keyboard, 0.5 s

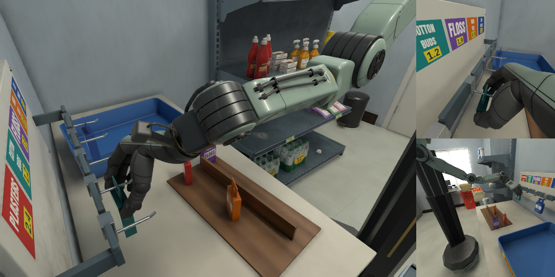R -166 324 305, -45 84 -30, -56 -1 83, 60, tips 19 17 148, 27 95 150, 5 96 150, -16 90 146. Camera 552, 0 54 84, 100 1 0

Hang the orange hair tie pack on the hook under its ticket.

> d13 r1 w10 z6 ring 0 5 0
